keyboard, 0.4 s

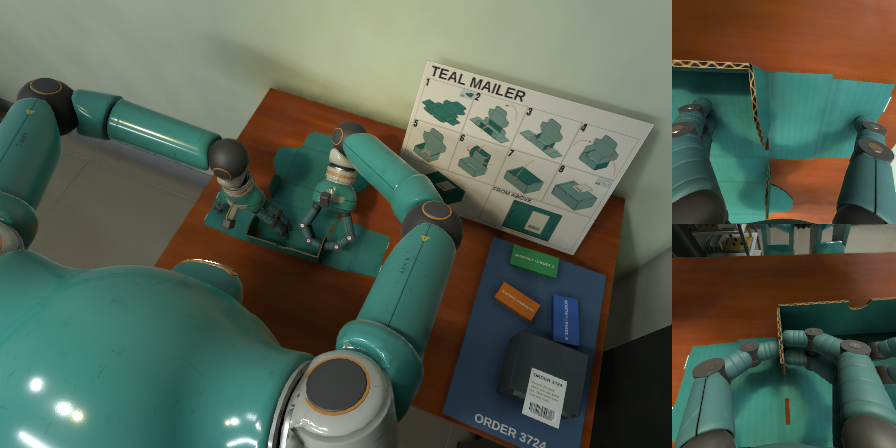R -42 860 393, -26 63 -73, -94 0 33, 0, tips 0 -11 130, 12 6 131, -12 6 131. L -199 884 472, 1 100 0, -94 1 33, 126, tips 0 86 139, 12 -83 141, -12 -83 141. Base. Camera 1644, -1 89 46, 100 1 0

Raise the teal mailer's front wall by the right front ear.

R> r1 s2 i5 l2 z26 thumb 0 -13 1 index 0 15 0 middle 0 15 0
